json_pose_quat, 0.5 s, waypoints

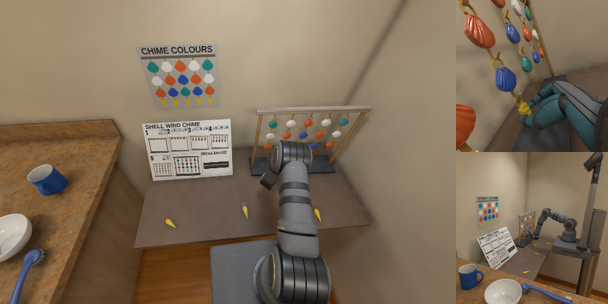R 586 -195 97, 93 -7 -36, -8 -100 1, 8, tips 13 25 105, 13 55 106, 6 37 58. Base. Head -7 49. Camera 18 149 820, 66 -8 -75, -12 -99 0
{"arm": {"position": [0.586, -0.195, 0.097], "rotation": [0.024, 0.825, -0.030, 0.564], "gripper": 0.008, "thumb": [0.013, 0.025, 0.105], "index": [0.013, 0.055, 0.106], "middle": [0.006, 0.037, 0.058]}, "base": [0.000, 0.000, 0.000], "head": [-0.118, 0.848]}

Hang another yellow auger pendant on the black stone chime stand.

{"arm": {"gripper": 0.020, "thumb": [0.013, 0.017, 0.105], "index": [0.013, 0.062, 0.106], "middle": [0.006, 0.037, 0.060]}}
